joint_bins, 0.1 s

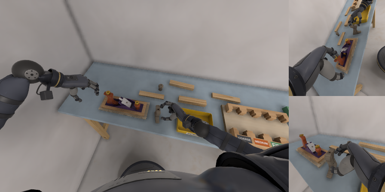R joints -18 50 -27 117 -19 -9 101, 411 -166 78, 29 69 -66, 95 -11 29, 48, tips 15 15 124, 24 79 125, 6 79 125, -10 41 66, -21 39 60. L joints 40 53 -35 113 82 -75 -23, 478 199 232, 0 0 -100, -42 91 0, 63, tips 15 -8 124, 24 -85 125, 6 -85 125, -10 -41 66, -21 -39 59. Torso joints 858. Base. Head -9 55. Camera 121 -12 679, 57 -9 -81, -16 -99 0

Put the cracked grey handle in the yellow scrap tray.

131 124 125 124 127 128 126 103 128 128 128 128 128 128 128 128 128 128 128 128 128 128 128 128 128 128 129 128 128 129 166 128 128 128 128 128 128 128 128 128 128 128 128 128 128 128 128 128 128 128 128 128
